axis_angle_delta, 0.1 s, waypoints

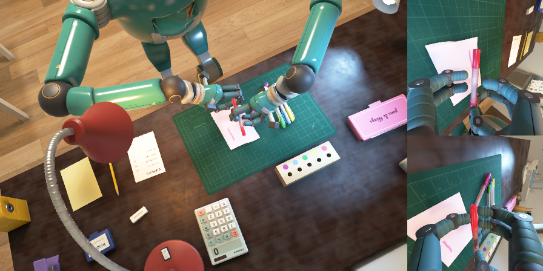R 513 54 806, 19 73 -66, 14 65 75, 7, tips 0 -13 129, 12 10 131, -12 10 131. L 575 29 805, -15 -65 -75, -17 -73 67, 22, tips 0 20 129, 12 -19 131, -12 -19 131. Base. Camera 889 -132 1619, -37 5 -93, 41 90 -11

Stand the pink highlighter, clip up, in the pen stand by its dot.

right position: 0.0 0.0 0.0; gripper: 0.0; thumb: 0.0 0.8 -0.4; index: 0.0 -0.8 -0.4; middle: 0.0 -0.7 -0.3
left position: 0.3 3.0 2.5; rotation: -0.08 -0.10 0.99 0.5; gripper: 2.3; thumb: 0.0 0.0 0.0; index: 0.0 0.0 0.0; middle: 0.0 -0.1 0.0
base: -0.1 0.0 0.0
